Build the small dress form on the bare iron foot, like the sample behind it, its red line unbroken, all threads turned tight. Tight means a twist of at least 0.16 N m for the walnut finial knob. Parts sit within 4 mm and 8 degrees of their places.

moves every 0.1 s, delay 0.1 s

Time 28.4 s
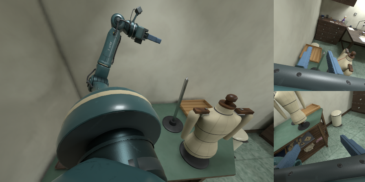C532 R595603176532542585591509461110e509610136 L528510388593534513513500401041e453555350 E572533

L496487502
hold
hold
hold
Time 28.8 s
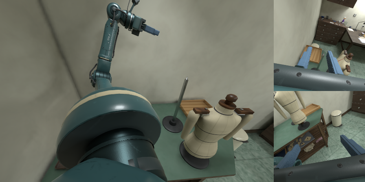C532 R595603176532542585591509461110e509610136 L526503389593534513514500401041e456551352 E572533

hold
B500500503
B500499513
B499498527
B499497541
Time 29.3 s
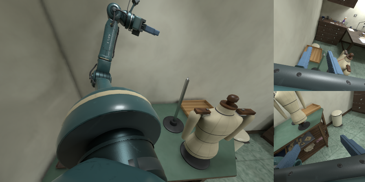C532 R595603176532542585591509461110e509610136 L526503389593534513514500401041e456551352 E572533

B499496553
B499495562
B499495567
B499495570
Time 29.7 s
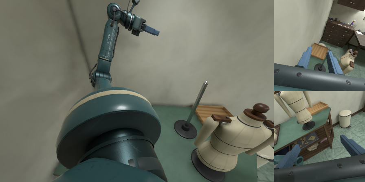C532 R595603176532542585592509461110e509610136 L526503389593534513514500401041e456551352 E572533

B499495569
L500500500 B499495564
B499496557
B499496547
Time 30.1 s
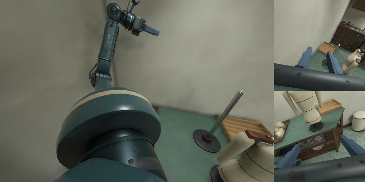C532 R595603176532542585592509461110e510610136 L526503389593534513514500401041e456551352 E572533

B499497533
B500499519
hold
hold
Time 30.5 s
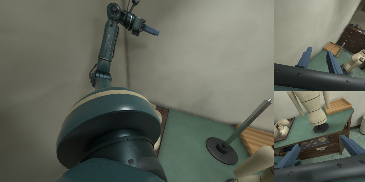C532 R595603176532542585592509461110e510610137 L526503389593534513514500401041e456551352 E572533

hold
hold
hold
hold
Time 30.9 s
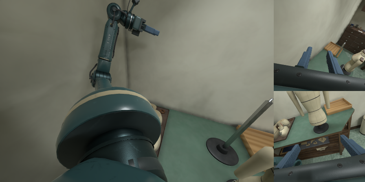C532 R595603176532542585591509461110e509610136 L526503389593534513514500401041e456551352 E572533

R500501500 L500501500
R500504500e500504500 L500504500e500504500
R500510500e500511500 L500510500e500510500
R500516500e500517500 L500516500e500516500
R500520500e500520500 L500520500e500520500
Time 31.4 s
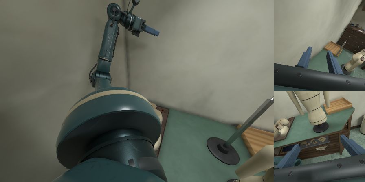C532 R595603176532542585591509461110e509609137 L526504389593534513514500401041e456550352 E572533

R500524500e499521501 L500524500e499524499
R500526500e498521501 L500526500e498525498
R500523500e499521501 L500523500e499522499
R500520500e500520500 L500520500e500520500
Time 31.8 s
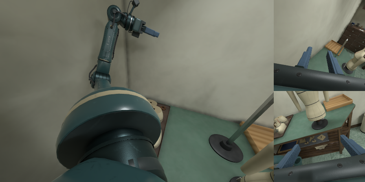C532 R595605176532542585592509461110e509609137 L526505389593534513514500401041e455551352 E572533

R500519500e500520500 L500519500e500519500
R500520500e500520500 L500520500e500520500
R500519500e501520500 L500519500e501519500
R500519500e501520500 L500519500e501519500
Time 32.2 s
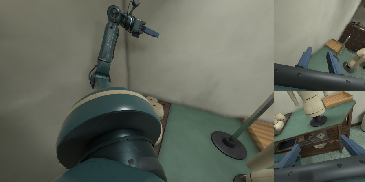C532 R595605176532542585591509461110e509609137 L526505389593534513514500401041e455551352 E572533

R500520500e500520499 L500520500e500520500
R500520500e500520499 L500520500e500520500
R500520500e500520500 L500520500e500520500
R500520500e500520500 L500520500e500520500
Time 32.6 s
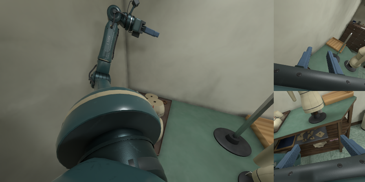C532 R595605176532542585591509461110e509609137 L526505389593534513514500401041e455551352 E572533

R500520500e501520500 L500520500e501520500
R500520500e500520500 L500520500e501520500
R500519500e501520500 L500519500e501519500
R500516500e502520498 L500515500e502516501
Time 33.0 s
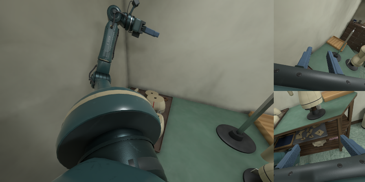C532 R595605176532542585592509461110e509609137 L526505389593534513514500401041e455551352 E572533

R500510500e502516498 L500510500e503511502
hold
L500501500
hold
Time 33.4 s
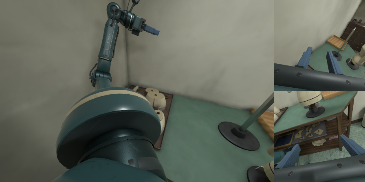C532 R595603176532542585591509461110e509610136 L526503389593534513514500401041e456551352 E572533

hold
hold
L493515500500500500519
L486531501500499499500
L481540503501497495500
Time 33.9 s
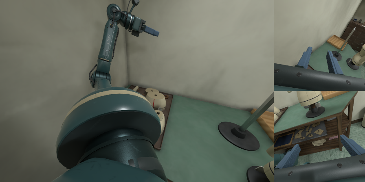C532 R595603176532542585591509461110e509610137 L525506389593534513514500401041e454553351 E572533

L480543503502495493500
L480545503502494494500
L481547503501493497500e482539468
L482548503500492501500
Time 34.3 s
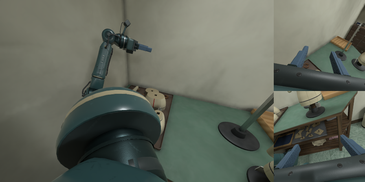C532 R595603176532542585591509461110e509610136 L516525390595526520521501402060e446572340 E572533

L483549502499492504500
L484550502498493505500
L484551502497493507500
L484552502497493509500
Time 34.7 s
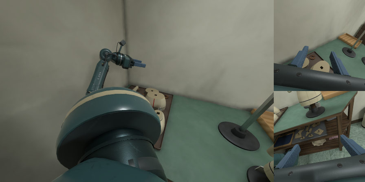C532 R595603176532542585591509461110e509610136 L509546391590529531532501405060e440585326 E572533

L484552501496493510500
L484552500495493512500
L485552500494494513500
L486550500493494514500
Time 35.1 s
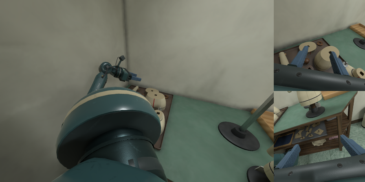C532 R595603176532542585591509461110e509610136 L502569392581544538542501409060e436590315 E572533

L486548500492494515500
L487547499492495514500
L488546499493497511500
L491538500496498506500
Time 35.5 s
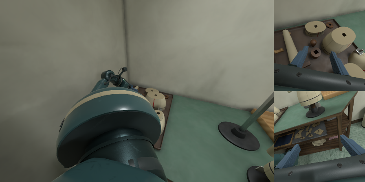C532 R595603176532542585591509461110e509610136 L496591392566564538550500413060e432589309 E572533

L495528501
L498515500
hold
L500500500
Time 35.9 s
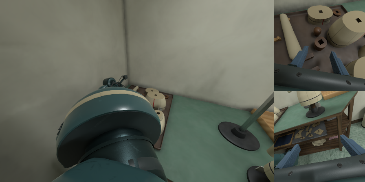C532 R595603176532542585591509461110e509610136 L493604392562569537551500414060e432591306 E572533

hold
L502501501
L509508505
L517516510
L520519511
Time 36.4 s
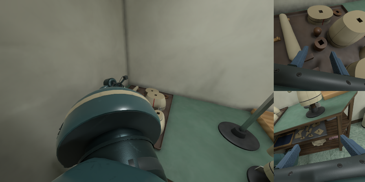C532 R595603176532542585591509461110e509610137 L495606393562569537551500414060e433592307 E572533

L517518510
L513514508
L509511505
L505506502
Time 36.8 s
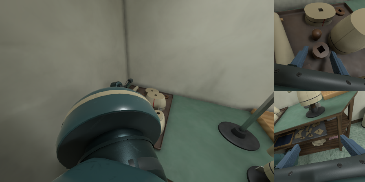C532 R595603176532542585591509461110e509610136 L502613397562569537551500414060e437594311 E572533

hold
hold
L499500500500500500460
L499500500500500500460
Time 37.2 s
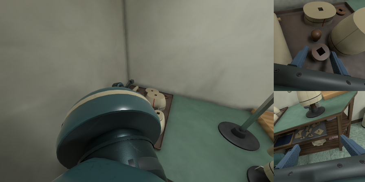C532 R595603176532542585591509461110e509610136 L504615398562569537551500414060e438594312 E572533

L500500500500500500460
L500500500500500500460
L500500500500500500490
L500500500500500500490
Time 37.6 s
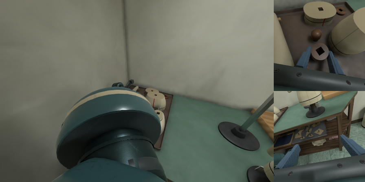C532 R595603176532542585591509461110e509610136 L504615398562569537551500414043e438594311 E572533

L500500500500500500490
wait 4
E491497
E467489
E436477
E412469
E406466
